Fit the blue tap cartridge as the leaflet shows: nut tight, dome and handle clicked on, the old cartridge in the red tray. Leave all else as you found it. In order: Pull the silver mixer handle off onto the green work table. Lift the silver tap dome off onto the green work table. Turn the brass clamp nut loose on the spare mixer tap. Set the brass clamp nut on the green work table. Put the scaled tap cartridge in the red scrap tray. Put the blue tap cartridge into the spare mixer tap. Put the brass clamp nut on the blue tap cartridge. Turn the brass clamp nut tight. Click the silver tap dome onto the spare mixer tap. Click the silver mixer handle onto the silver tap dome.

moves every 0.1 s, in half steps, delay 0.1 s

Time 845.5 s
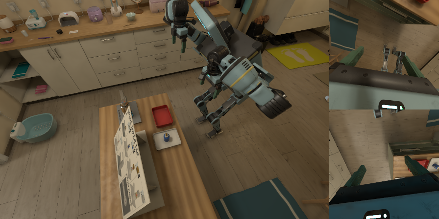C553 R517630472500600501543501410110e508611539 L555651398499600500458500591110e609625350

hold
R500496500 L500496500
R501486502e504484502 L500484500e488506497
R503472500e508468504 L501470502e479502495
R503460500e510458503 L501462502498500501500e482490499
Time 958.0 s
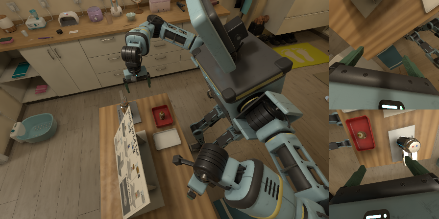C553 R461651404501600500406500467110e482599479 L525648281500600500557500582110e593612249

hold
hold
hold
hold
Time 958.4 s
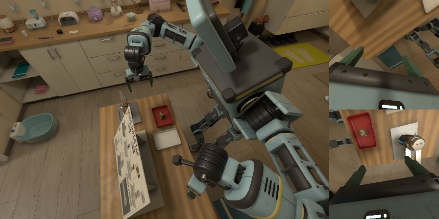C553 R462651405501600501406501467110e482598479 L524648281500600500557500582110e593612249

hold
hold
hold
hold
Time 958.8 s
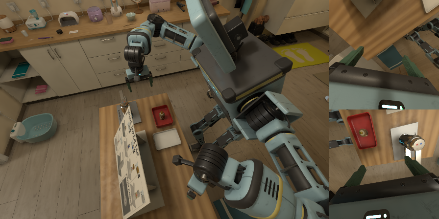C553 R462651405501600501406501467110e482598479 L524648281500600500557500582110e593612249

hold
hold
hold
hold
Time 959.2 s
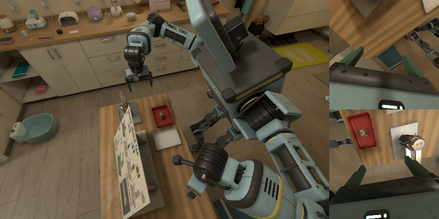C553 R462651405501600501406501467110e482598479 L524648281500600500557500582110e593612249

done
